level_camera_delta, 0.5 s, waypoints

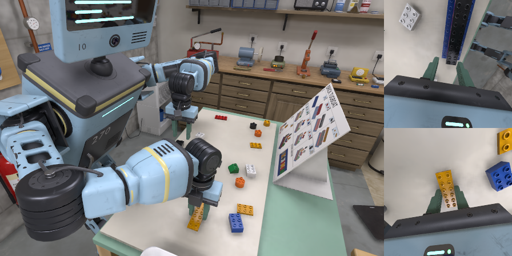R 34 544 422, -1 100 -1, 94 0 -35, 31. L -27 468 720, 0 100 0, -94 0 33, 44. Base. Camera 571, 1 52 85, 100 -3 0

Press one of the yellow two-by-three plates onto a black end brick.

R490470525501501500469 L590500520500542500500 B500499500
